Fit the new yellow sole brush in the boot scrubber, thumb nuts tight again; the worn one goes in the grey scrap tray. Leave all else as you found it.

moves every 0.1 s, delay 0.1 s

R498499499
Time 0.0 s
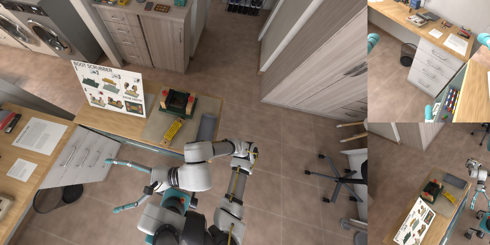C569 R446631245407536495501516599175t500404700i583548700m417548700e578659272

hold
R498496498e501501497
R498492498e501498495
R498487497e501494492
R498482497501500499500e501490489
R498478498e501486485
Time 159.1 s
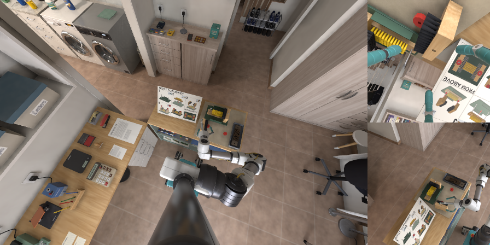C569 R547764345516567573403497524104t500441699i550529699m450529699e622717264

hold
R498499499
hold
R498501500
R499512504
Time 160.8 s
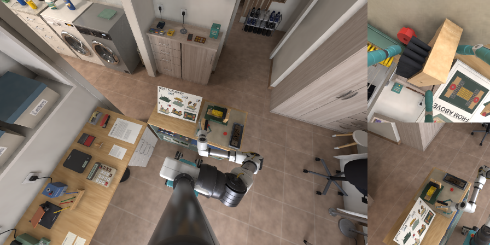C569 R548784353514567573402500519104t500441699i550529699m450529699e619719266

hold
Rt500514500i488493500m511493500
Rt500519500i481489500m519489500
Rm517490500
Rt500513499
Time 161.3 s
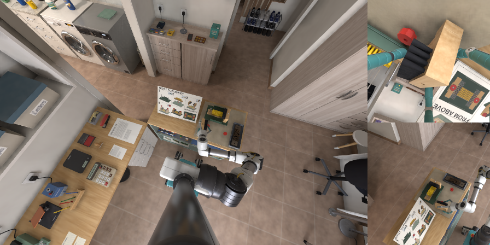C569 R548784353514567573402500519075t500454700i536521700m463522699e619719266

Rt500517499i493495500m509492500
Rt500522498i491492499m511488499
Rt500524497i489488499m512484498
Rt500526496i489483498m512479497
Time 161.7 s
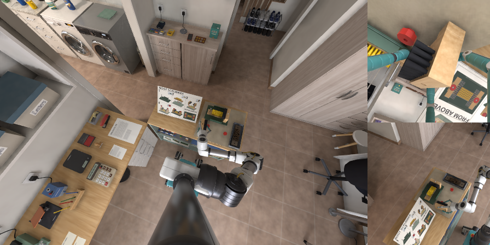C569 R548784353514567573402500519067t500457700i531522700m469522700e619719266

Rt500527495i489480496m512476495
Ri490477495m511473494
hold
hold
hold
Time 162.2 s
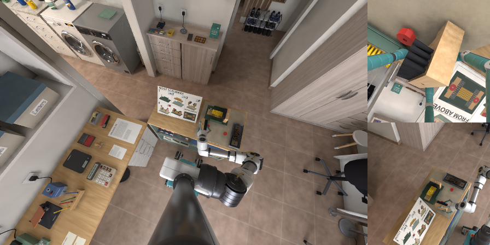C569 R548784353514567573402500519066t500455700i530519700m469519700e619719266

R499486499
R499473499
R499460501
R500453502500501500500e508485509
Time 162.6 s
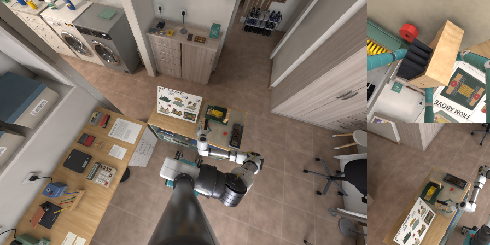C569 R548780353514567573402500519066t500454700i531519700m469519700e619719266

R503444508500502500500
R506437515500504500500
R512436526500505499500
R517440537500506499500
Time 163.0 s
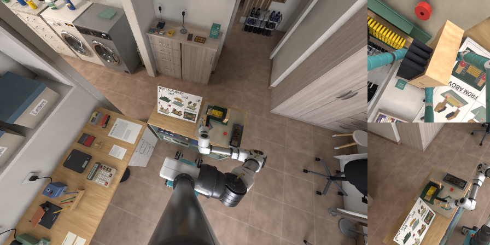C569 R550764356515567572402499521066t500454700i531519700m469519700e621714269

R524454550500506499500e506472525
R529468559500506500500e505472523
R533482565500506500500e503475521
R533491567500506500500e500481519
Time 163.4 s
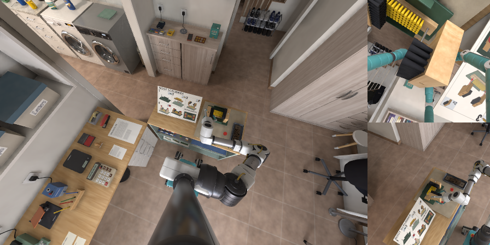C569 R557751370520567571404500527066t500454700i531519700m469519700e623707277

R531501561501505500500e497488516
R526510552501504500500e496493512
R518519535501503500500
R510523520
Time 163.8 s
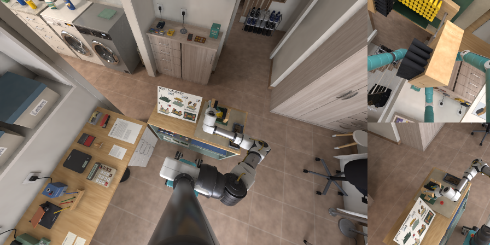C569 R567752388524567570405500533066t500454700i531519700m469519700e622702282

R503519508
hold
hold
hold
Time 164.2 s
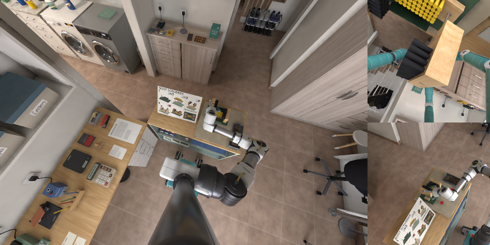C569 R569757392525567570406500534066t500454700i531519700m469519700e620704283

hold
hold
R501502497
R502505496501499500500
R502508496
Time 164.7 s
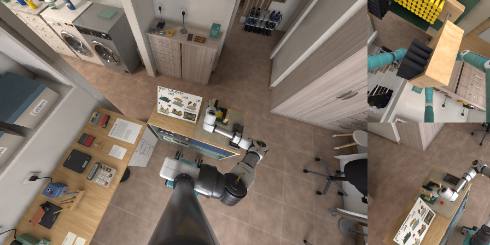C569 R569758392525567570406500534066t500454700i531519700m469519700e620704283

R501508497
R499508498
R499508499
R498506499
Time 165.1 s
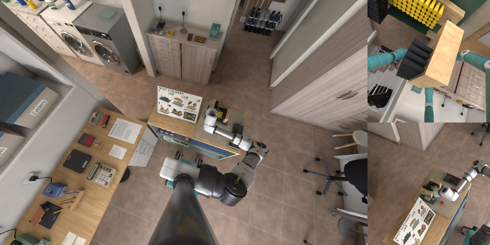C569 R570761391524567571406499533066t500454700i530519700m469519700e621705281

hold
hold
hold
hold
R499512499
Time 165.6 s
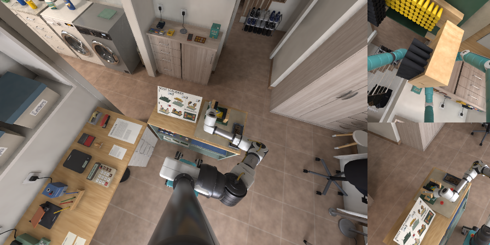C569 R570763391524567571406499533066t500454700i530519700m469519700e620706281

R499525499
R499536499
R499537499
R499531499
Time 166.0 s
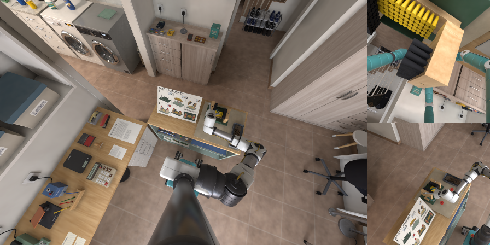C569 R570770391524567571406499533066t500454700i530519700m469519700e619709280

R499524498
R499516499
R499512499e499501499
R499507499
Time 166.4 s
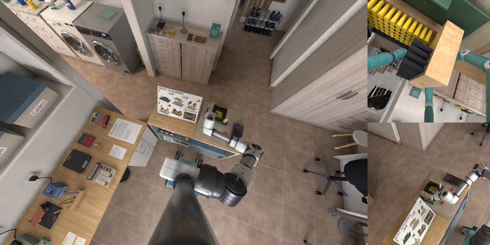C569 R570778391524567571406499533066t500454700i530519700m469518700e617712279

hold
hold
R499499499
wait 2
R499501499
R499504499
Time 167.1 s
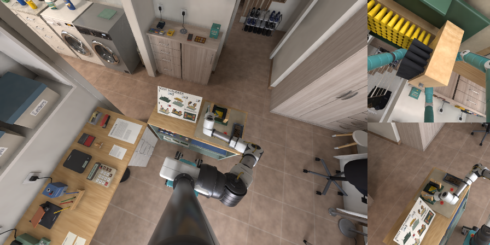C569 R570780391524567571406499533066t500454700i530519700m469518700e617713279

R499505499
R499505499
hold
hold
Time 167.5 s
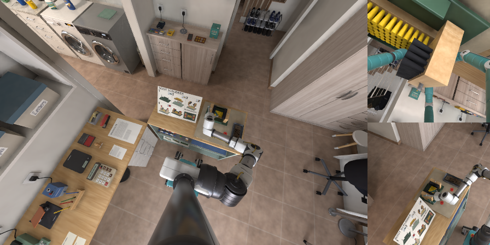C569 R570781391524567571406499533066t500454700i530519700m469518700e616713279

hold
Rt500486500i512507500m488507500
Rt500472499i524514501m476514501
Rt500472498i524514500m476514500
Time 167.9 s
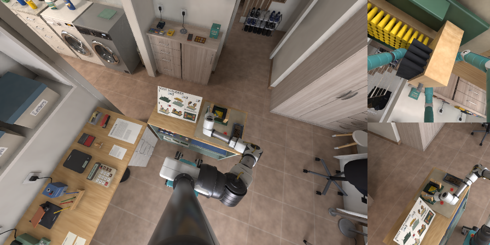C569 R570782391524567571406499533077t500448701i535521700m464521700e616713279

Rt500474497i524514498m476514498
Rt500488499i510505498m493504498
Rt500498501i501500500m501500500
Ri495496500m506497500
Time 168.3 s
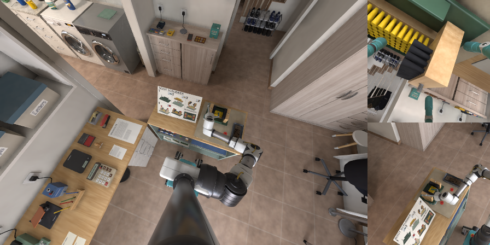C569 R570782391524567571406499533137t500417698i561536699m439535699e616713279

R499499500t500504501
Ri498498500
Rm500499500
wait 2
R496485491t500505500i495497500m505497500
R492471482499499500500t500511500i490494500m510494500
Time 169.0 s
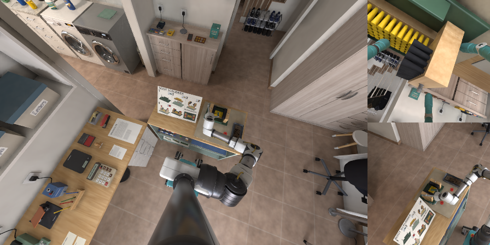C569 R570782391524567571406499533127t500421700i556532699m443532699e616713279

R489455471495495497500t500512500i489494500m511494500
R487448465488490493500t500512500i489494500m511494500
R489454461479480488500t500512500i489494500m511494500e525457509
R490467459470472484500t500512500i489494500m511494500
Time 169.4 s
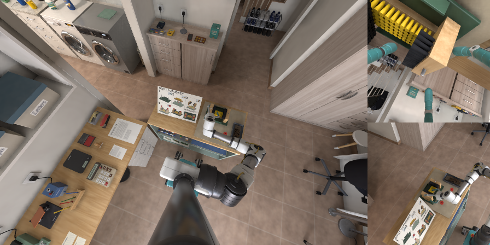C569 R568772385523569569404502529098t500435700i544525699m456525699e620710278

R494481458465464482500t500512500i490494500m510494500
R494491458463459483500t500512500i491494500m510494500
R496500461463456485500t500512500i496497500m504498500
R496508465463453489500t500512500i497498500m504498500
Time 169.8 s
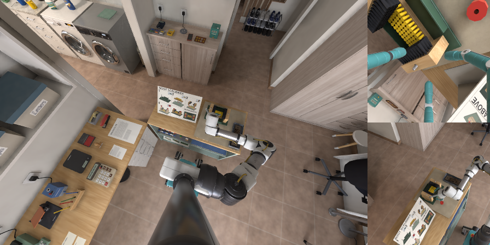C569 R565765371516585551403523493067t500452700i531518699m469518699e627695282

R497518470464452493500t500512500
R497527475466452497500t500503499i494497499m506496499
R497535480470455500500t500508498i485492497m514492497
R497537484474460503500t500502500i499500500m501499500
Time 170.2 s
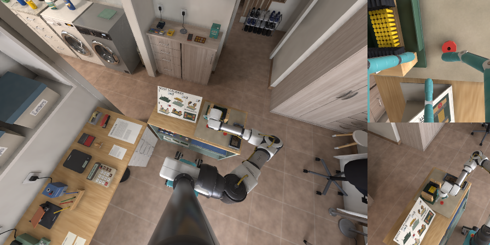C569 R564770360507597522422519441051t500466699i527515699m474515699e628683287

R498529489482472503500t500510499i494496499m506497499
Rt500499501i508505502m492505502
R499506496
Ri507504501m493504501
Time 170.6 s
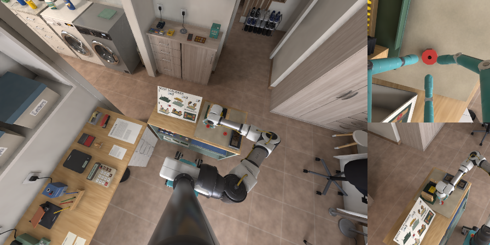C569 R563780354501600501447501415036t500473698i520512698m480512698e625682291

hold
hold
R499511500
R499523500
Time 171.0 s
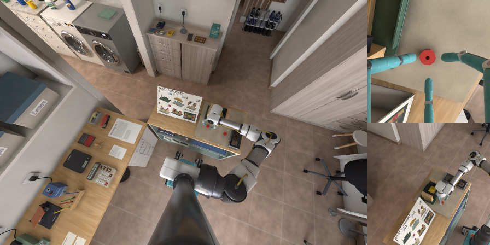C569 R563781354500600500449500414050t500469699i527516699m473516699e625682291

R499530500
R499529500
R499524500501500500500
R499519500
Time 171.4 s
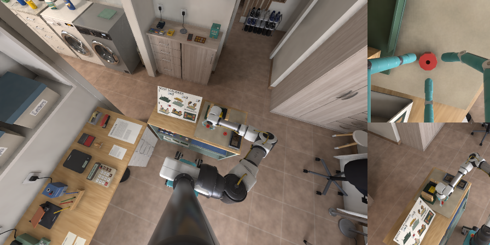C569 R563788354500600499449500414050t500469699i527516699m473516699e623686292

R499512500
hold
hold
hold
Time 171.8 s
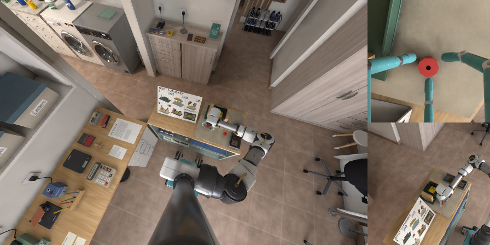C569 R563793354500600500449500414050t500469699i527516699m473516699e622689291

hold
Rt500502500i498499500m502499500
Rt500508500i493496500m507496500
Rt500502500i498499500m502499500
Rt500509498i489494497m511493497
